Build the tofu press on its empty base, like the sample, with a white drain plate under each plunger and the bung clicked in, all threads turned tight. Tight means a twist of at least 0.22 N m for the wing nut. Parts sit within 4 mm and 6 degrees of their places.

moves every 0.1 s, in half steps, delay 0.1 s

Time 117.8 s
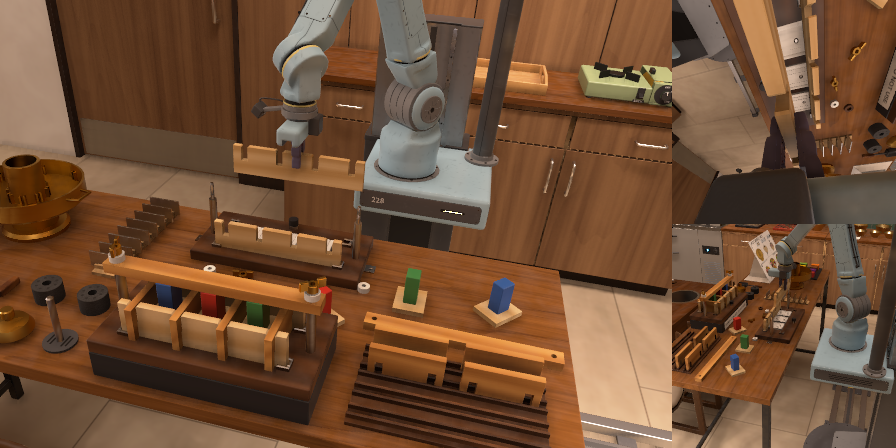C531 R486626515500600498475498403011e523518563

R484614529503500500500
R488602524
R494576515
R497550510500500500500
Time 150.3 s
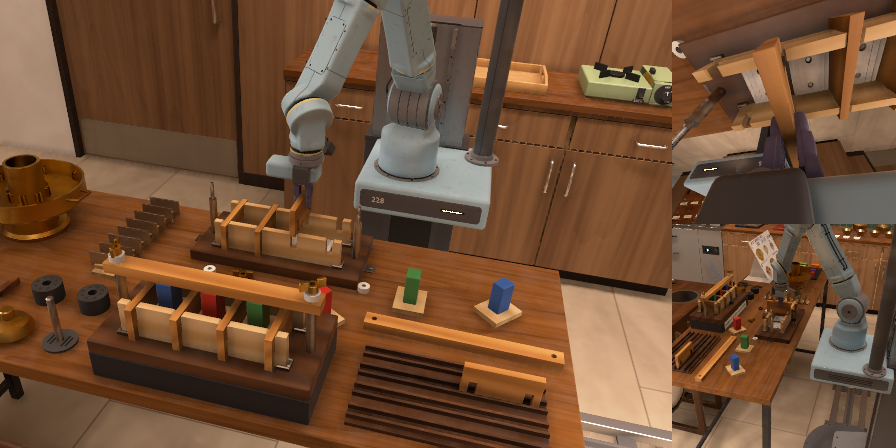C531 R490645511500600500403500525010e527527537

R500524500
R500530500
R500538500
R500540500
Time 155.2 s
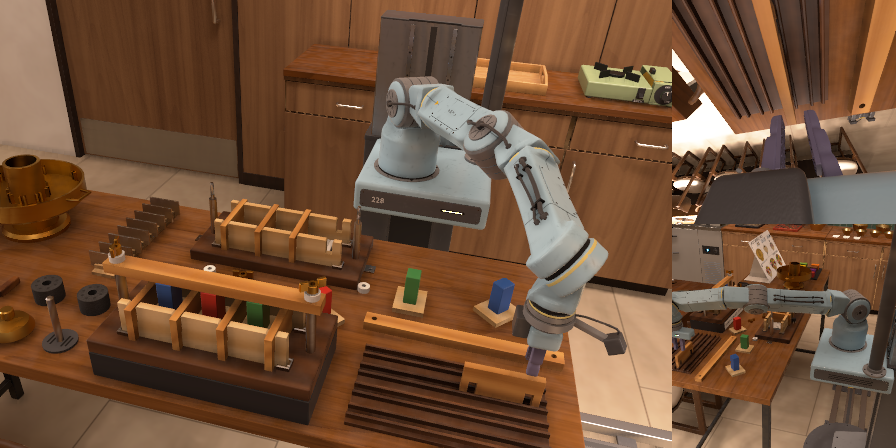C531 R580653407500600500525500597021e576598489

R481508502
R465518504
R470534503
R480548503
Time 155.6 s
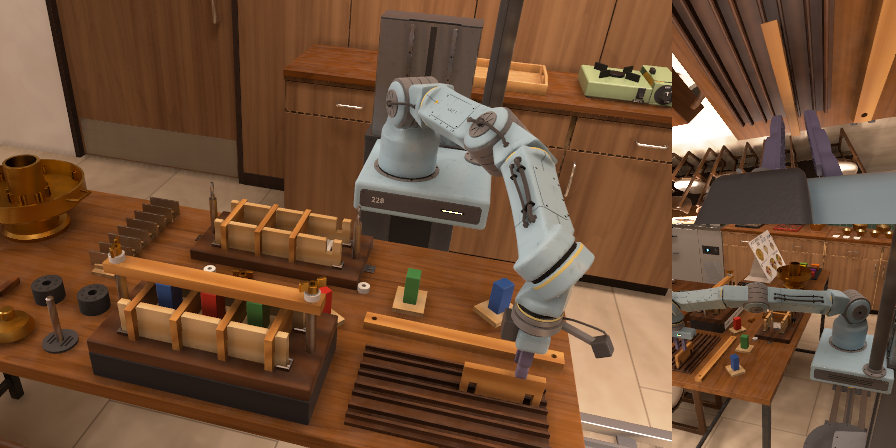C531 R575656408501600499525500597021e576597489

R491546504
R496530505
R501514504
hold
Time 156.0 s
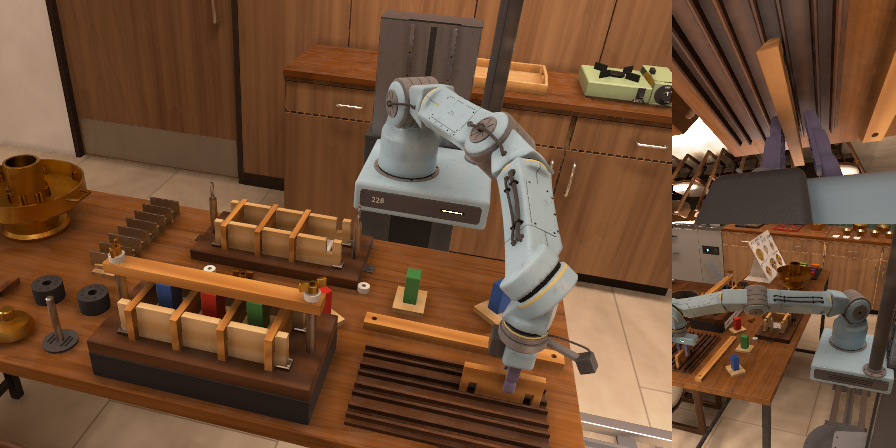C531 R573664409501600500525500597021e577599489

hold
R500500500498500501479
hold
hold
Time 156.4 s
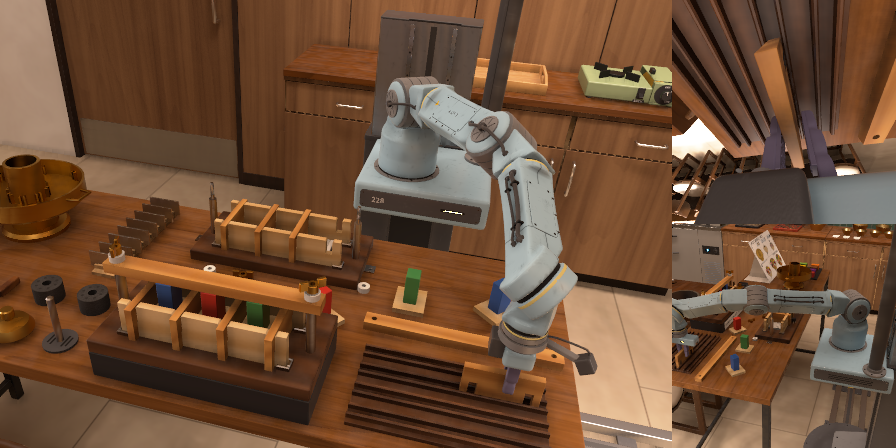C531 R573664409500600499525501597013e577598489

hold
hold
hold
hold
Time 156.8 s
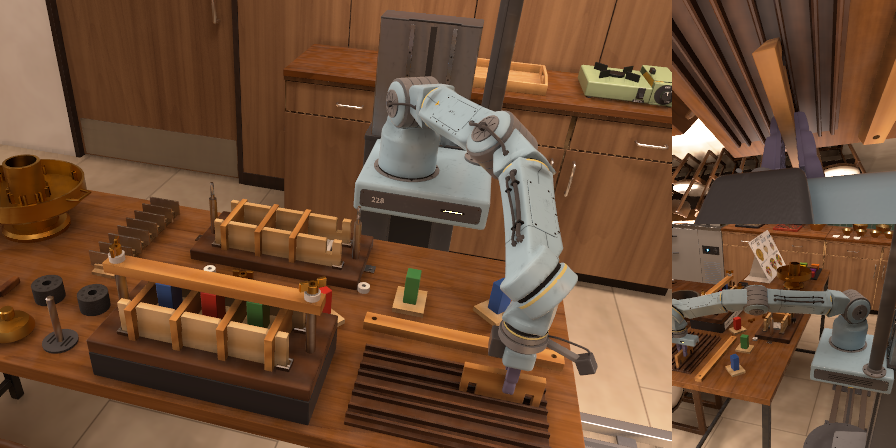C531 R573664409500600499525501597010e578598489

hold
R500484500
R500464500
R496440505500498500500
R491424514500492500500e515446514
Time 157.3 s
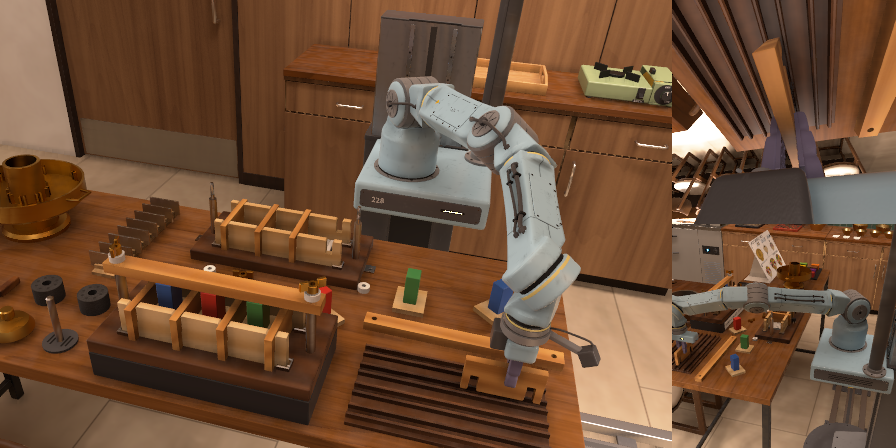C531 R573659409500600499525501597010e578596489

R478410534502480499500e524420529
R466404551501470502500
R457402560501466502500
R456402565503462500500
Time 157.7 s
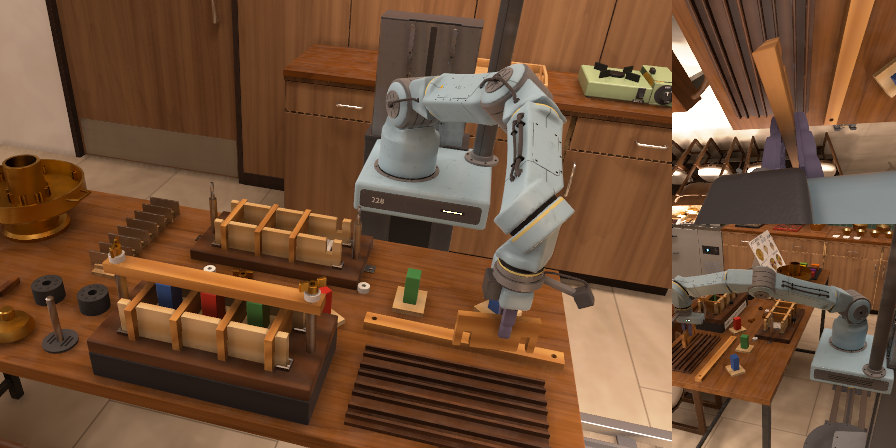C531 R568640417500600499508501600010e582579495

R453410568503462500500
R450416573501462502500
R444432585500460500500
R438452591501460502500
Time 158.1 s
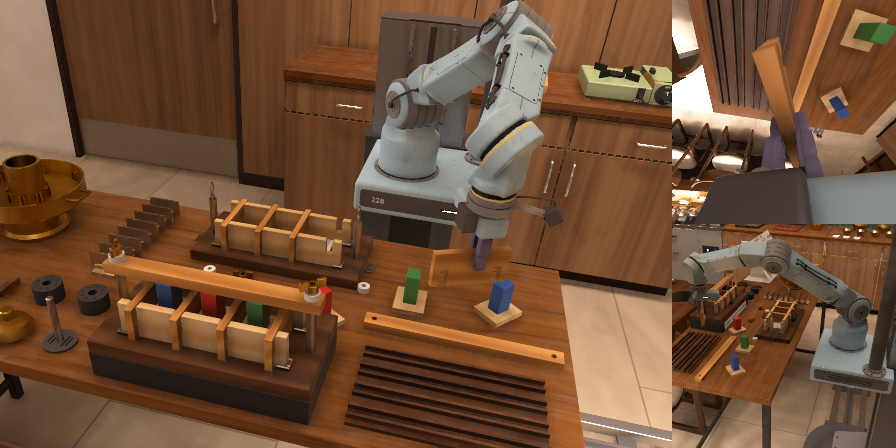C531 R557621433500600499480501598010e580555507

R432470599501462502500
R431486602503462500500
R431496602503464500500
R430500603501464502500e463444560
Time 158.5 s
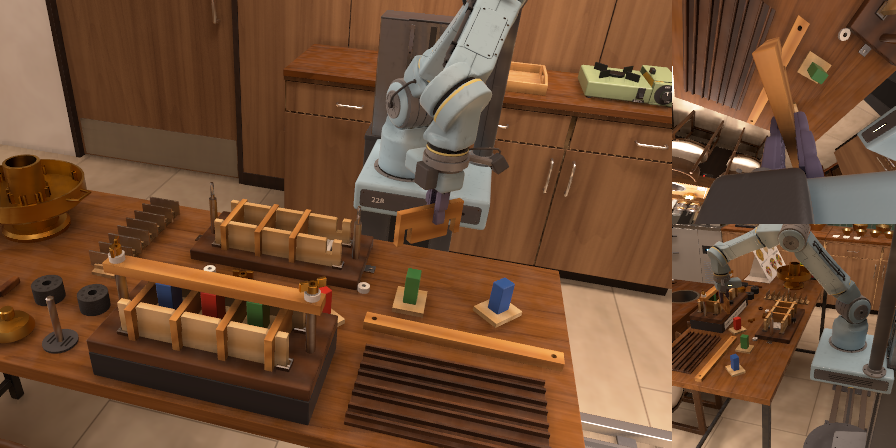C531 R543616454501600499452501588010e573537522

R430498603501462502500e461448562
R430498600501464502500e456454561
R428500601501464502500e451458562
R430504603500462500500e453464560
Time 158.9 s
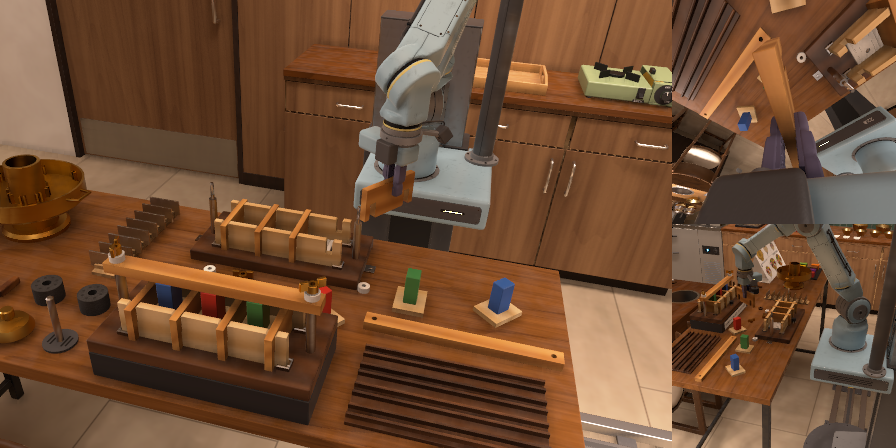C531 R528616476500600499430501572010e564525536

R433516600500460500500
R434536595501460502500
R446564578501460502500
R460588560500460500500
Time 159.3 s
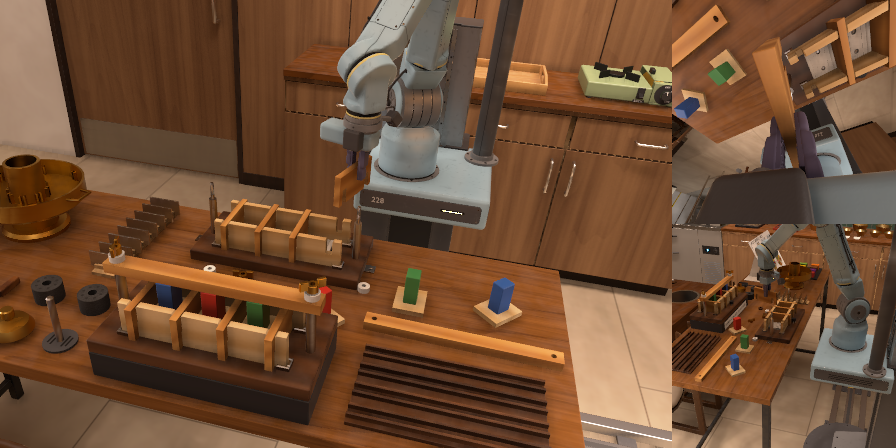C531 R514622497500600499412500548010e554519547

R471594542500466500500
R480584530500474500500
R490562517500484500500
R496538505
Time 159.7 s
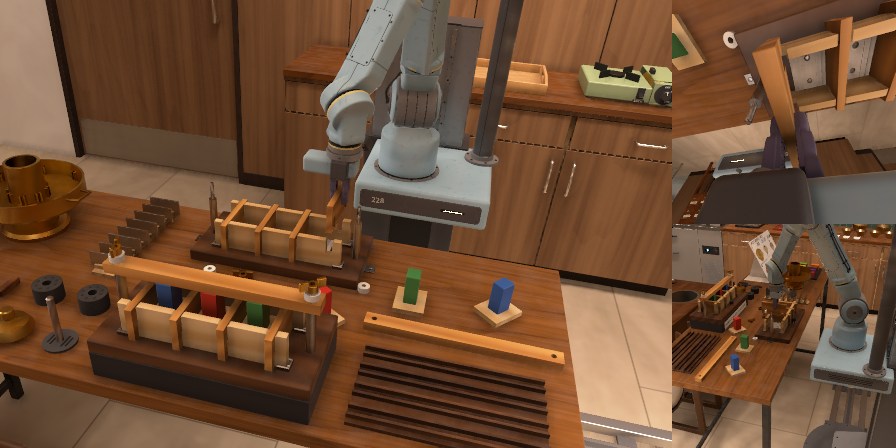C531 R508641506500600499404500526010e545523538

R500518503
hold
hold
hold
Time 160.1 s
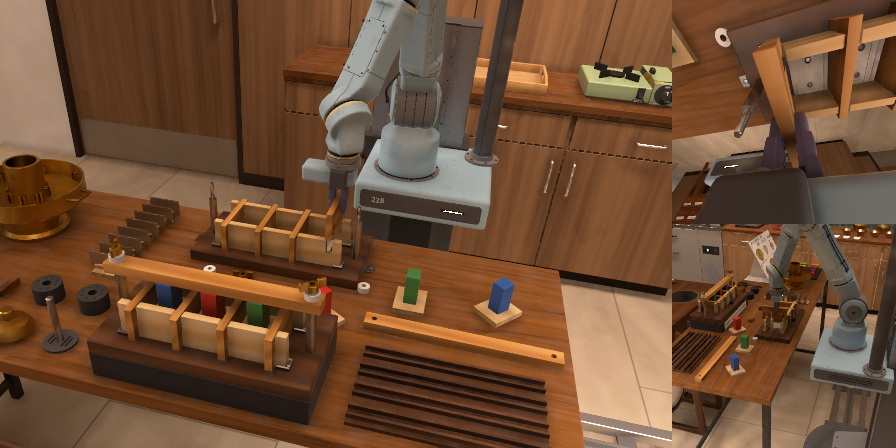C531 R508644506500600499403500525010e542525535

hold
R500502500501500502500
R500506500
R501510502
R500514503
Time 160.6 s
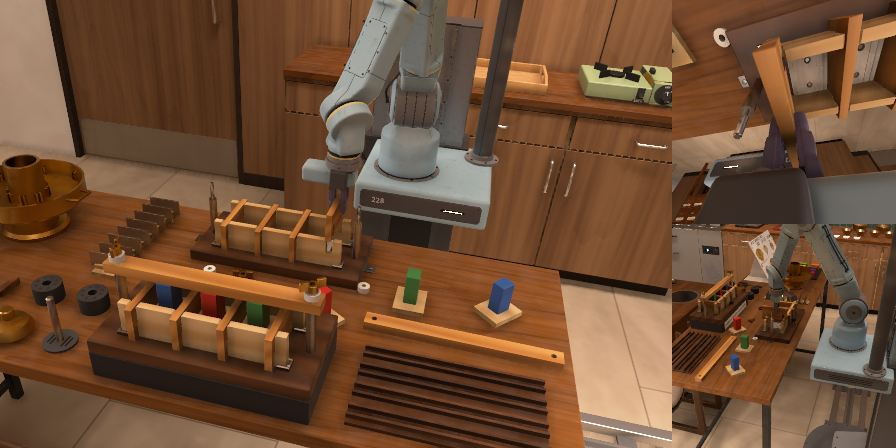C531 R508645506499600500403499525010e542526535

R498518501
R500524500
R500530500
R500536500
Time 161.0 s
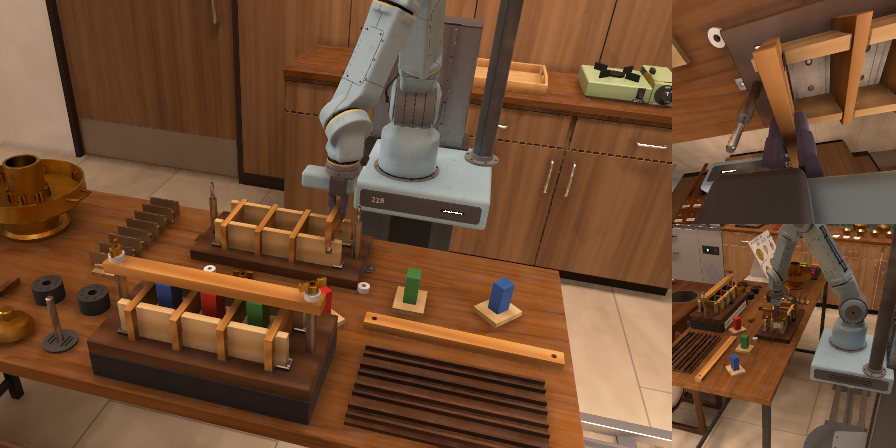C531 R508649506499600500403499525010e540528532

R500540500
R500540500
R501532502
R501524502
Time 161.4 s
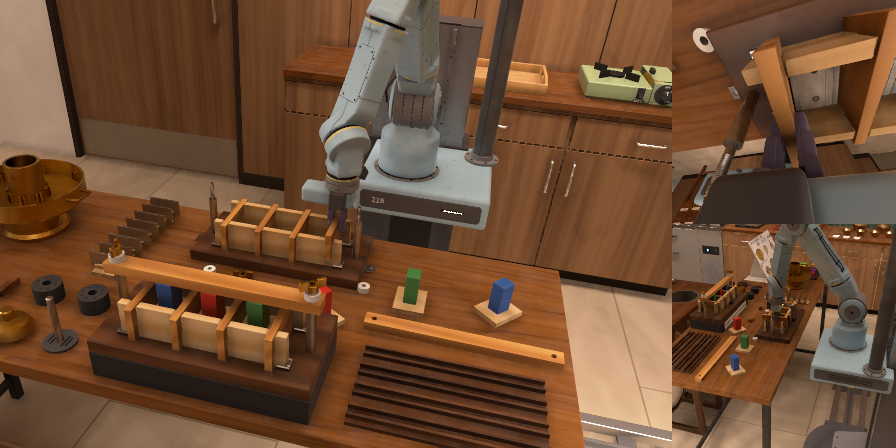C531 R508657506499600500403499525010e535532527

R500516500
R500510500
hold
hold
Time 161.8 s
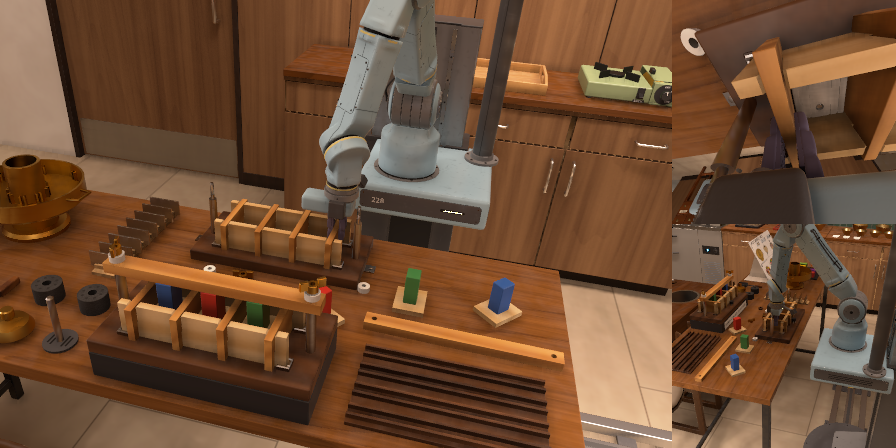C531 R508661506499600500403499525010e532535524

R500502500502500499510
R500502500500500500507
R500502500500500500500
hold
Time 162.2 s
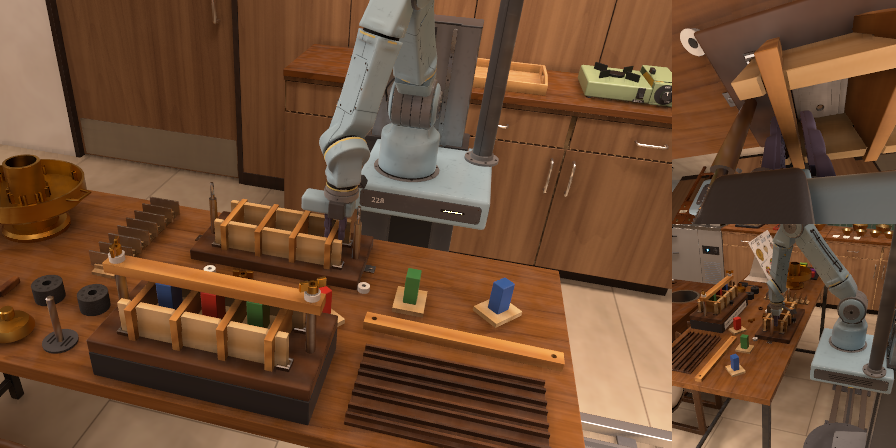C531 R508661506499600500403499525018e532535524

hold
hold
R501482502
R503462500
R502438499
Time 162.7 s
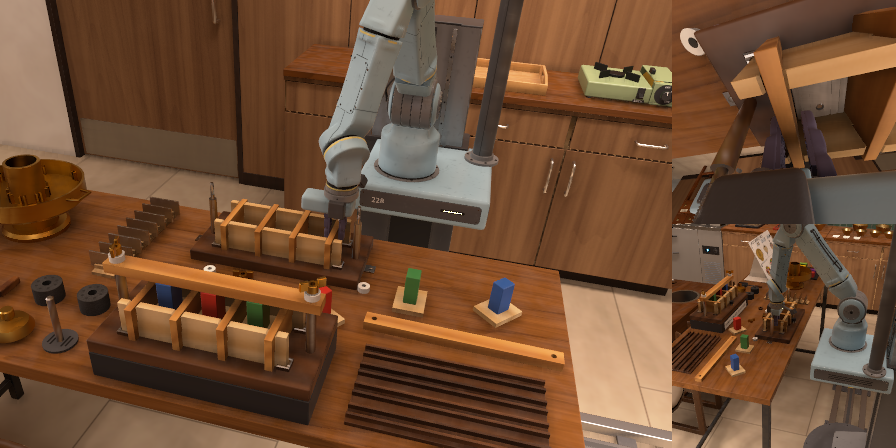C531 R508658506499600500403499525018e535532527

R500422497e552460546
R506416498500502500500
R514422495500504500500
R516442491500506500500
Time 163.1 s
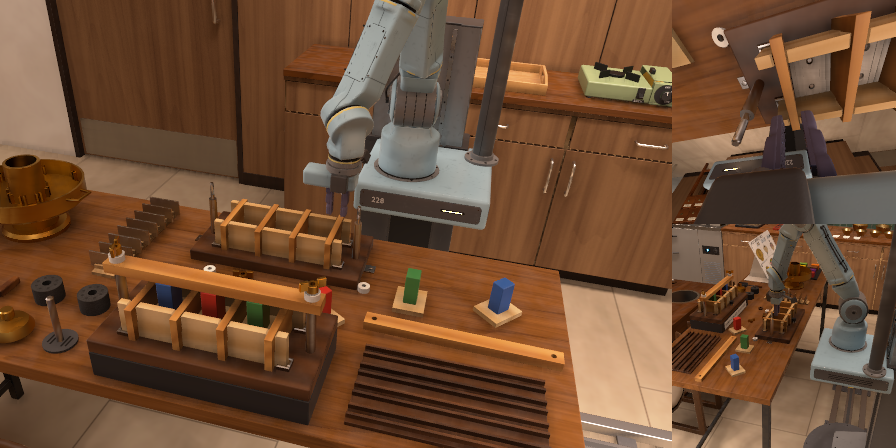C531 R509644506500600499403500526018e543525535

R523464488502508499504
R543474478502512499500
R568478467500516500504
R592486456500522500500
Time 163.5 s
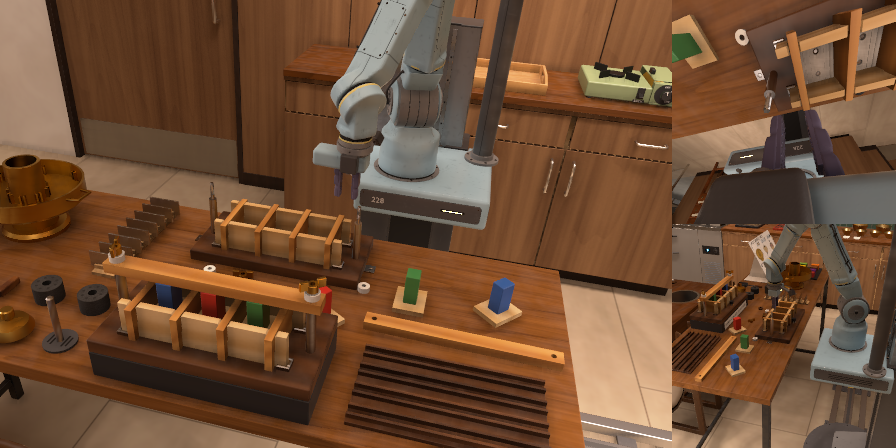C531 R515634503500600500405500532022e550521542

R607494450500526500500
R614500445500526500500
R613500448500526500505e573516488
R613502448500528500500
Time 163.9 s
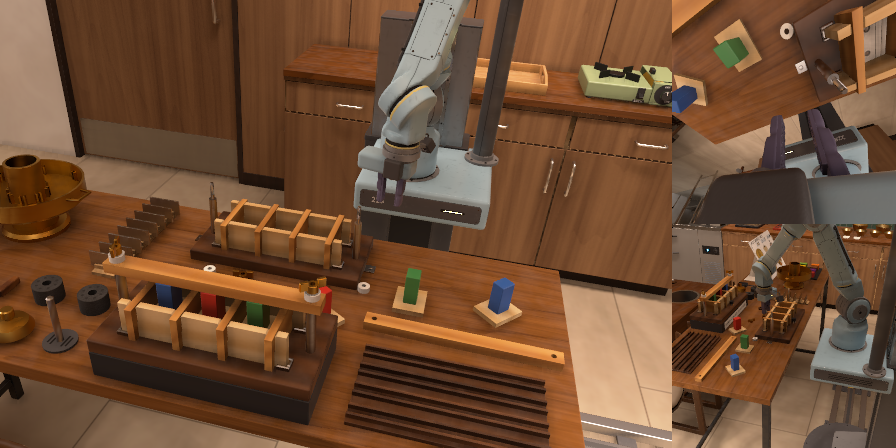C531 R537632493500600500413500549024e563522541

R615508446500528500503
R613520448499526498500
R610532447499526498500
R607548450499528498503
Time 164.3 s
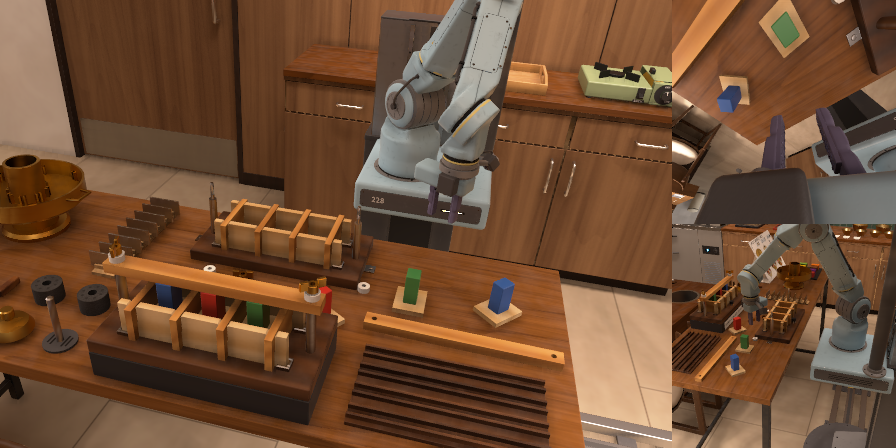C531 R561634481500600500424500566032e579528538

R596558455500528500505
R583560460500524500500e570562467
R572556466499520498500
R549540476499514498500
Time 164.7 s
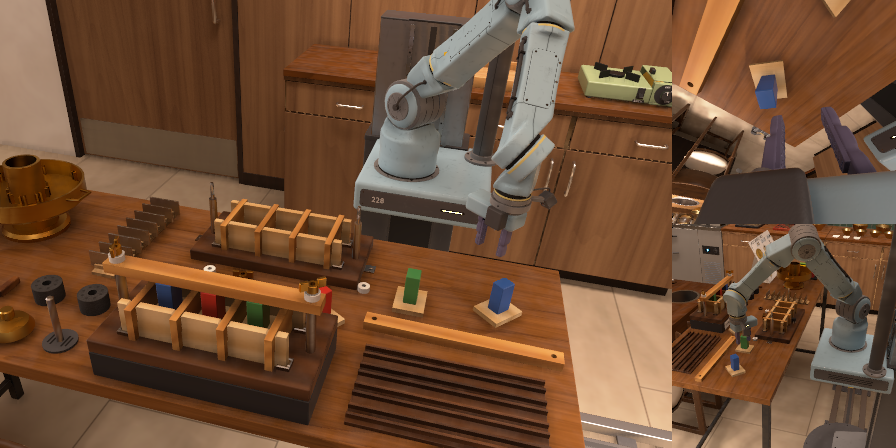C531 R583645471500600500439500579037e595540530

R526524485497508500500
R512512493
R504504499500502500500
hold
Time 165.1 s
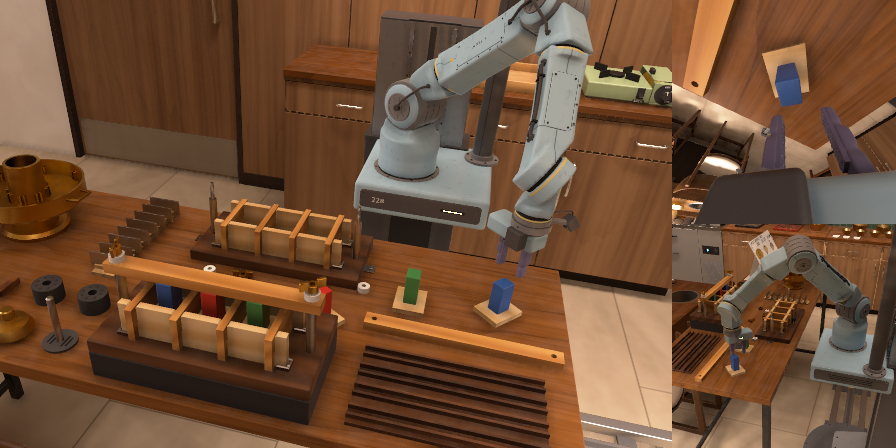C531 R590652468500600499445501584037e601547527

hold
hold
R490508490
R481518482
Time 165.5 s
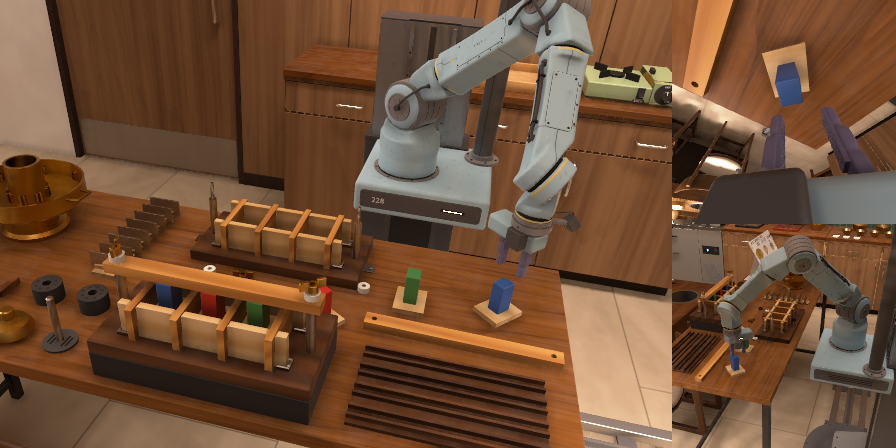C531 R590652467500600499446501584037e601547527

R483534480500502500500
R489544488
R493540498
R494528502
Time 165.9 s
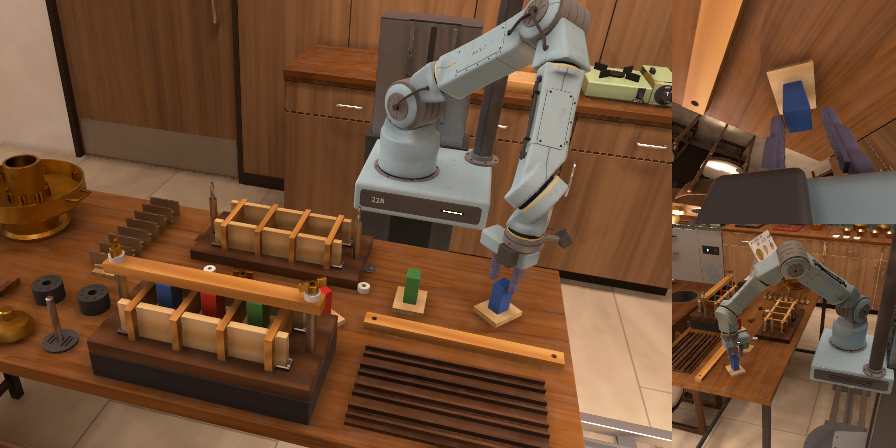C531 R587659464500600500447500585037e600551521

R498512504
hold
hold
R500500500500500500476
hold
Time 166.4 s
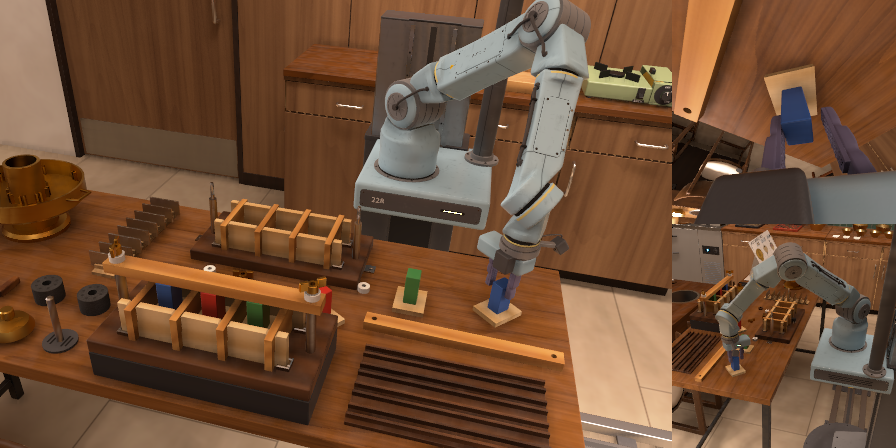C531 R587662465500600499447501585037e600553520

hold
hold
hold
hold
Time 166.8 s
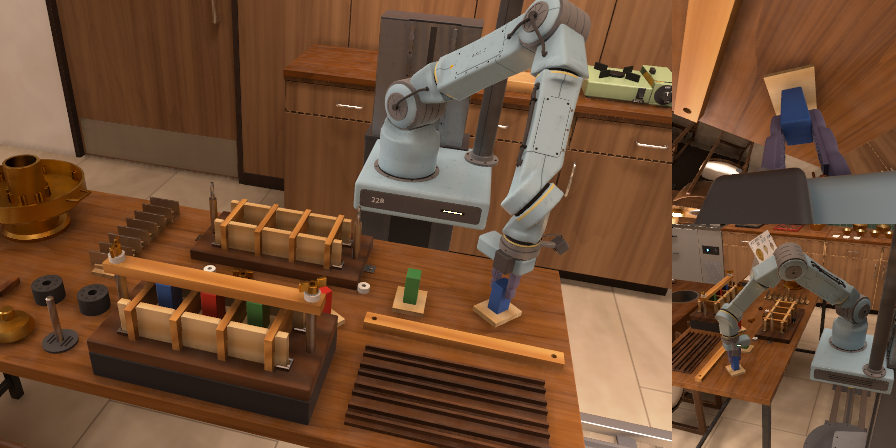C531 R587662464500600499447500585025e600553520

hold
hold
R500484500
R496464501
R476442508500494500500
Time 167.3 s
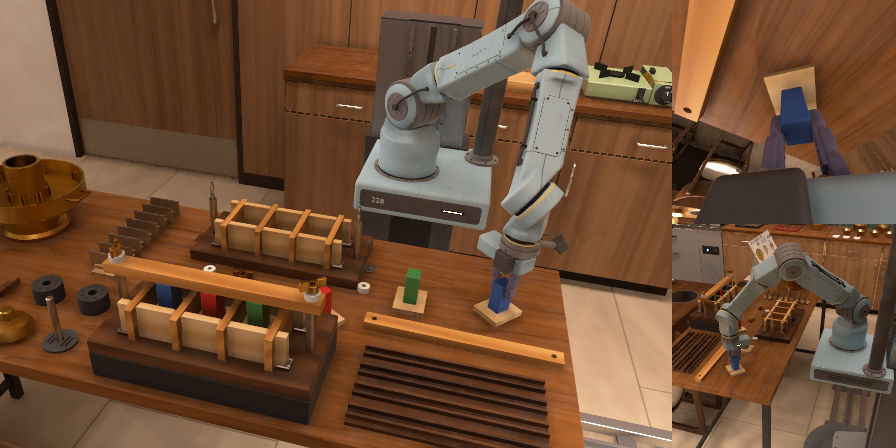C531 R587661464500600499447500585025e600552520

R456424518502488499500
R438412524500486500500
R430406527500484500500
R429402528500482500500
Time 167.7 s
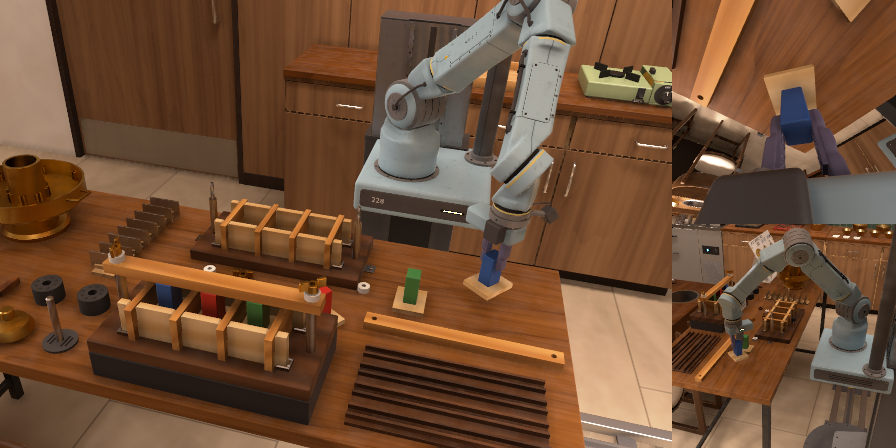C531 R578646468500600499441501581025e593541527

R426402528501482502500e448440554
R421410532501484502500e447448552
R414420535501482502500e440452550
R400438540500482500500e435460544
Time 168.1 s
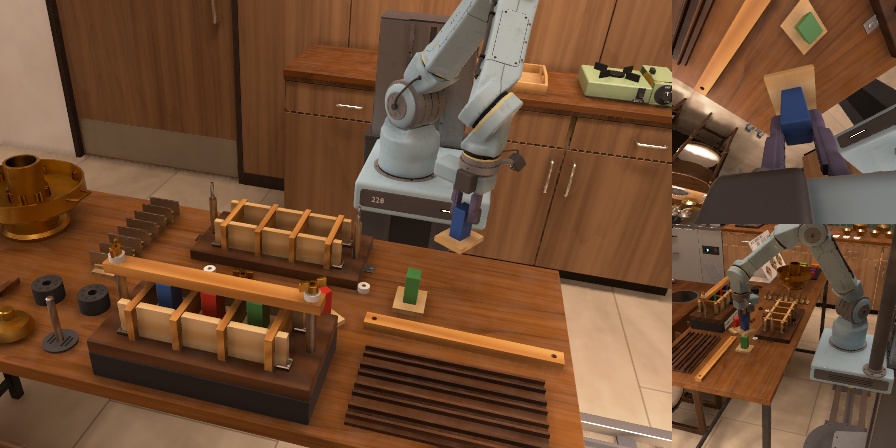C531 R562625474500600499431501572025e580528538

R397460542500482500500
R390478543501482502500
R385490546501482502500
R383498548500482500500
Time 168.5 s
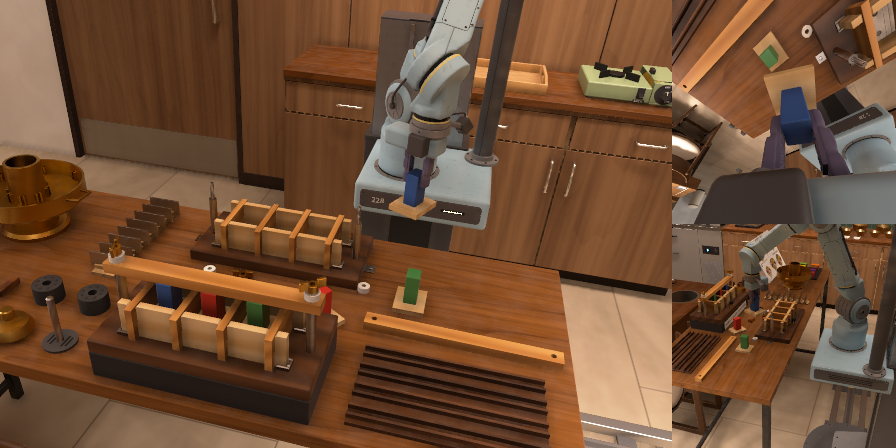C531 R540615483500600499421501562025e566520546

R386500545500484500500
R385504546501484502500
R385508546501482502500e456504488
R389516546500482500500e456508478
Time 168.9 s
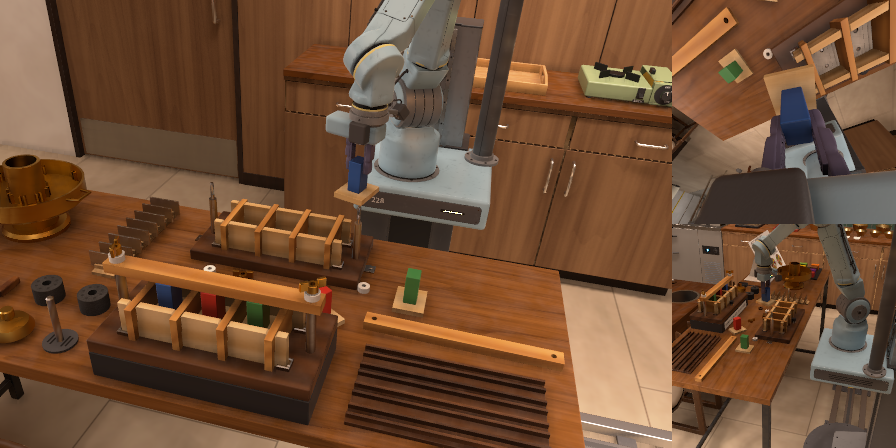C531 R515616494500600499414500551025e555519548

R391526544500484500500
R391538544500484500500
R395544544500482500500
R397548542498482501500
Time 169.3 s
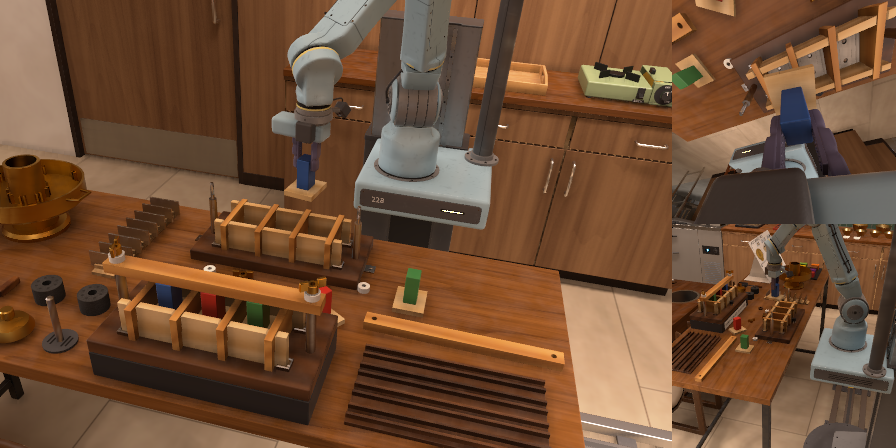C531 R491621504500600499408501539025e543522542

R400550540498484501500
R414548535500486503500
R436540525501490502500
R465532516500494500500
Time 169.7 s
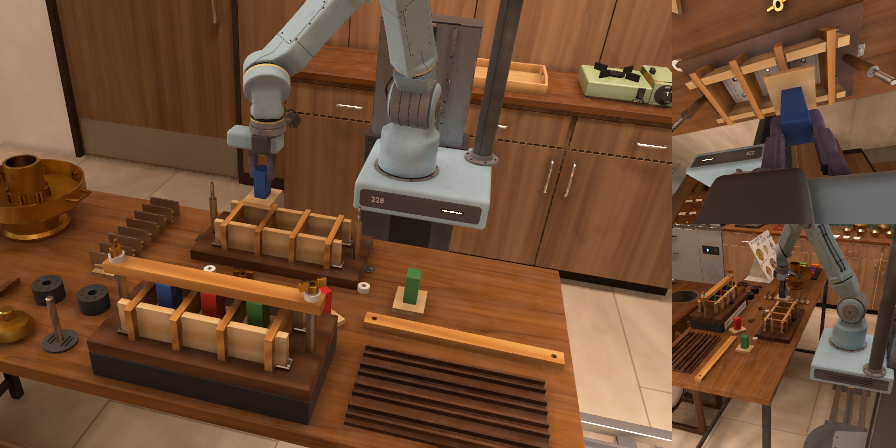C531 R469632512500600499404500528025e526528536

R485524506
R498512501
hold
hold
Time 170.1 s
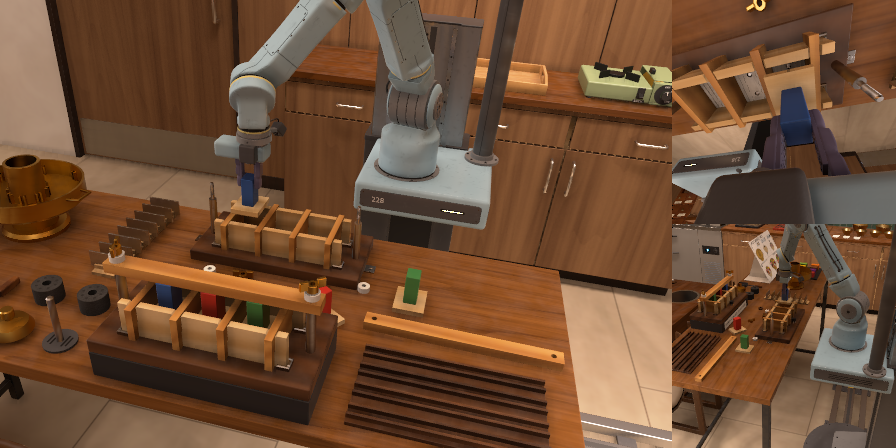C531 R465637514500600499403500525025e521531534

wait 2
R500502500
R499506498
R499510498
R500512500
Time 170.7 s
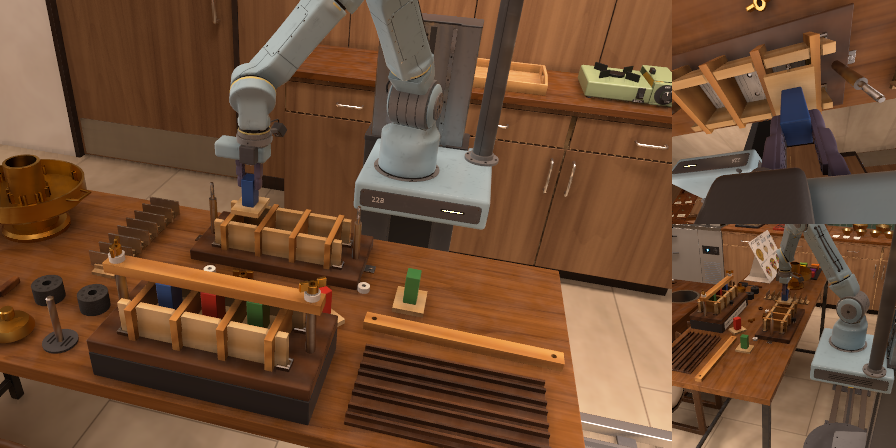C531 R465638514500600499403500525025e520531534

R501512502
R502510499
R502510499e500508490
R500512500
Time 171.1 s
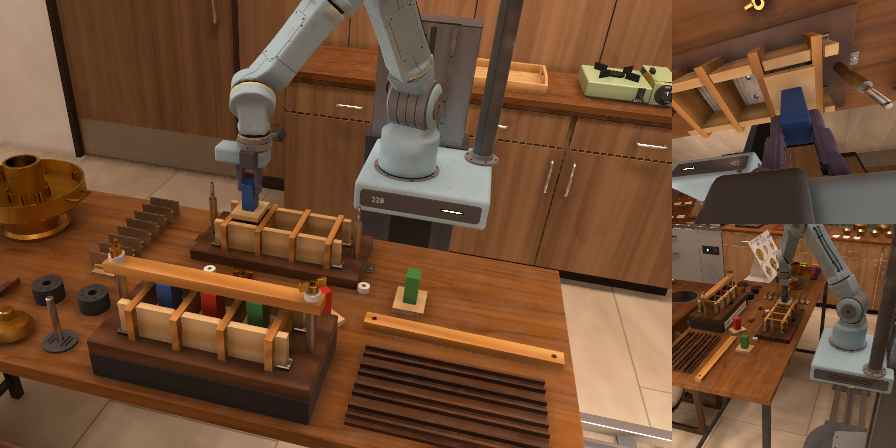C531 R465640514500600499403500525025e519532533

R500512500
R498510501
R500510500
R502510499
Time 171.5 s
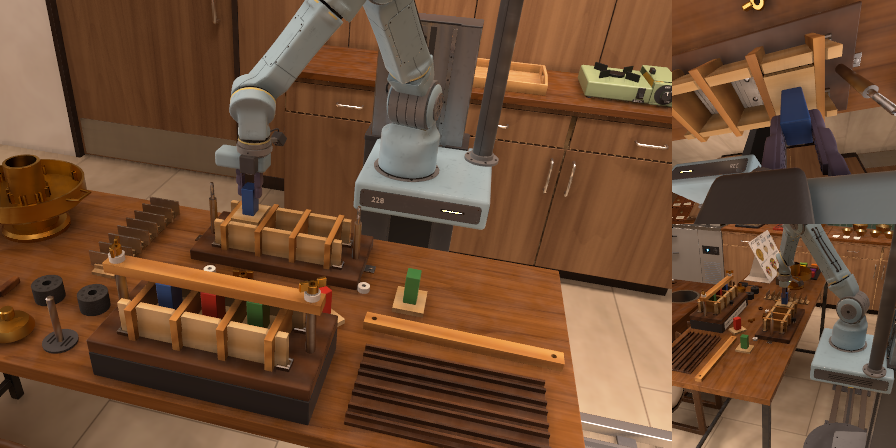C531 R464643514500600499403500525025e519534531

R500510500
R500512500
R500512500
R500510500
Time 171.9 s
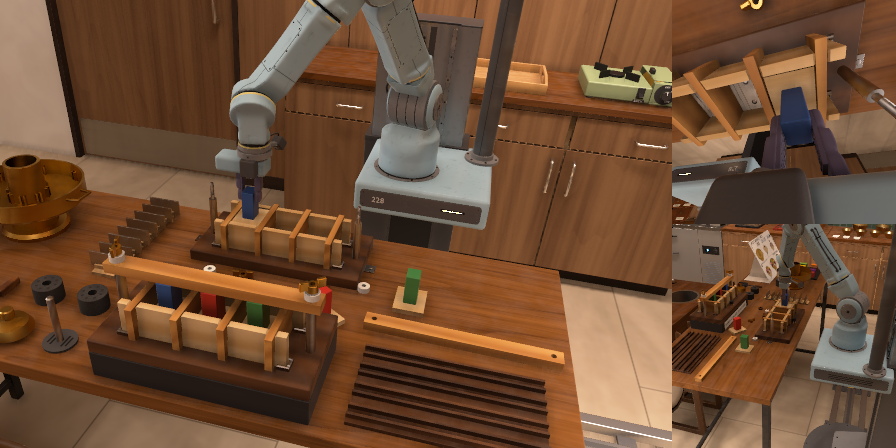C531 R464645514500600499403500525025e518535530

R500510500
R500510500
R500510500
R501510502
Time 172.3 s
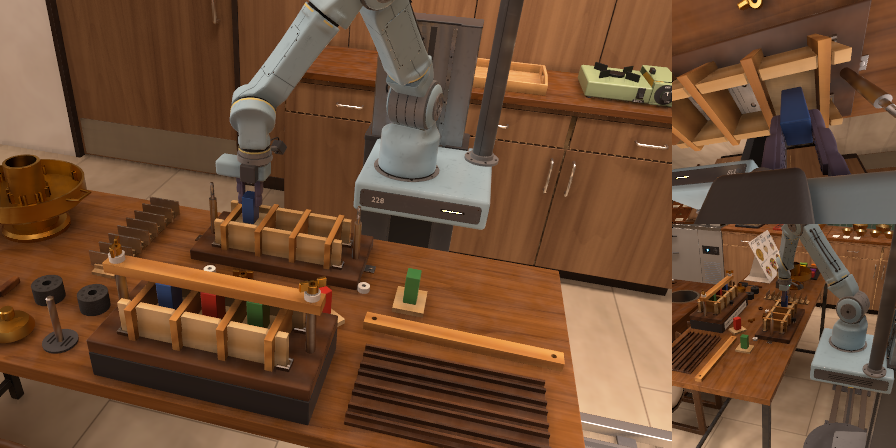C531 R464648514500600499403500525025e516536529

R501512502
R500512500
R499510498
R500510500
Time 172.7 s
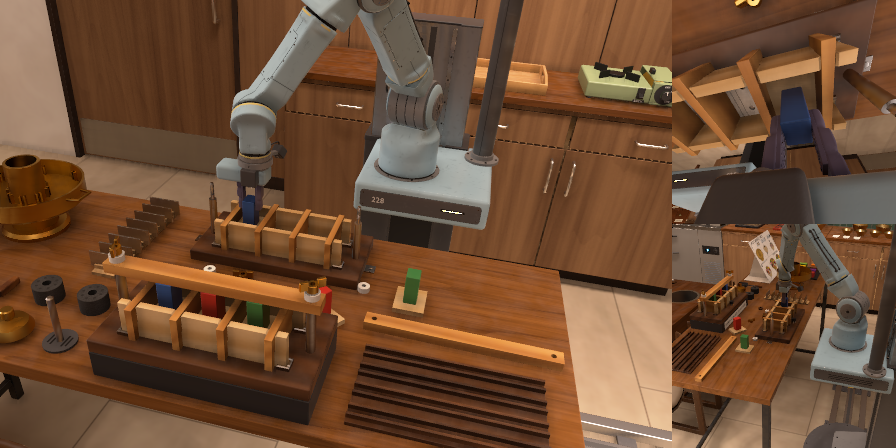C531 R465650514500600499403500525025e515537529

R500510500
R500510500
R500510500
R500512500
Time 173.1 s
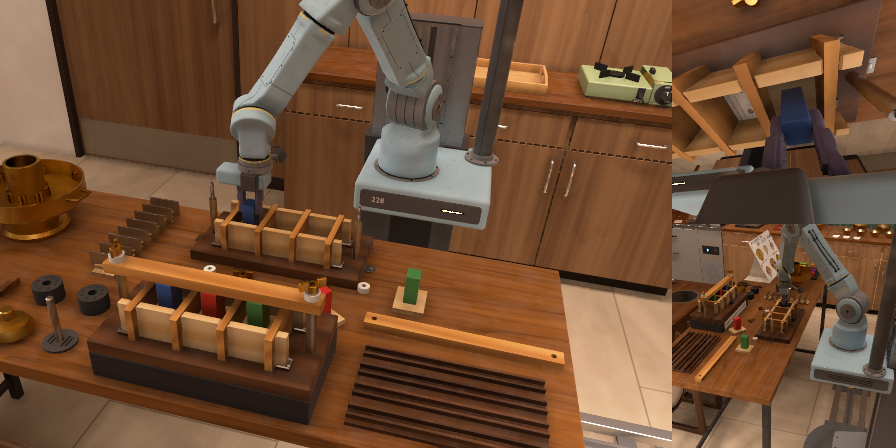C531 R465652514500600499403500525025e514538528

R500510500
R500500500
hold
hold
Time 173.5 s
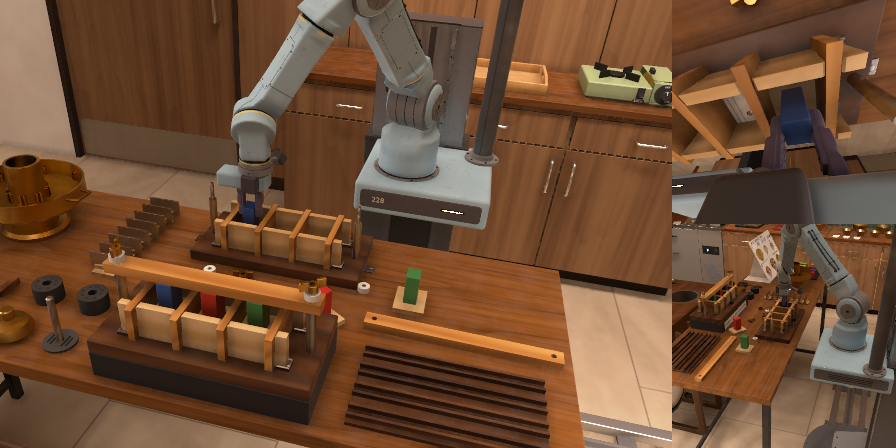C531 R465653514500600499403500525025e513539528

hold
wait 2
R500500500500500500510
R500500500500500500507
hold
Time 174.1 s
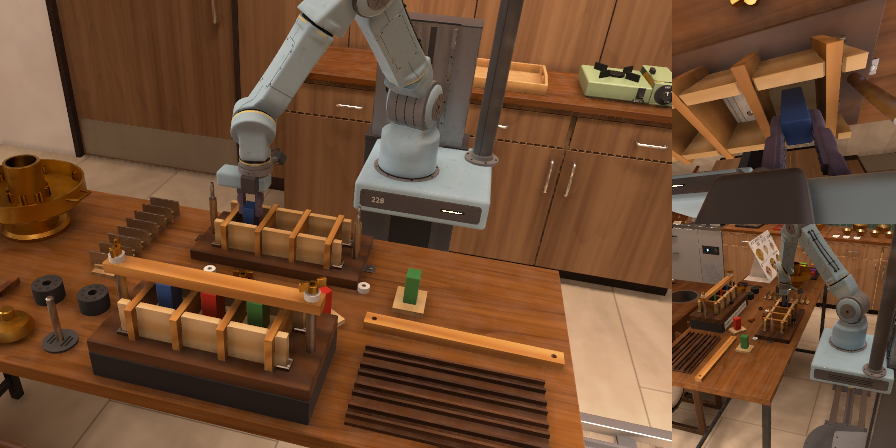C531 R465653514500600499403500525027e513539528

hold
hold
hold
R500486500
R502468499
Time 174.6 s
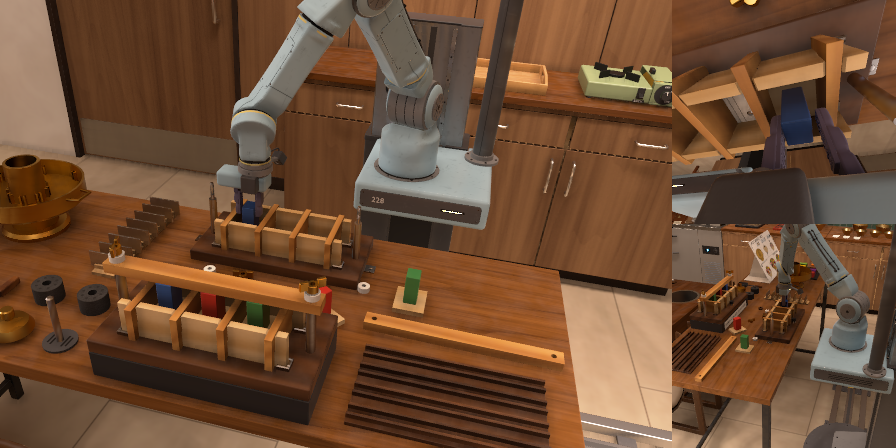C531 R465653514500600499403500525032e513539528

R503446498500498500500
R505438494500496500500
R508452487500492500500
R516472478500488500500
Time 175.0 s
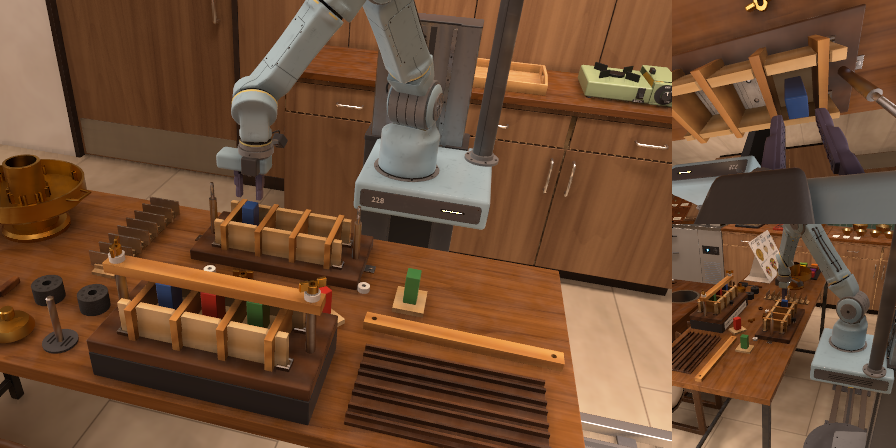C531 R465642513499600499403500523032e518534532

R529486458502478499500
R542492436500468500503
R555496416500458500500
R565500406500452500500
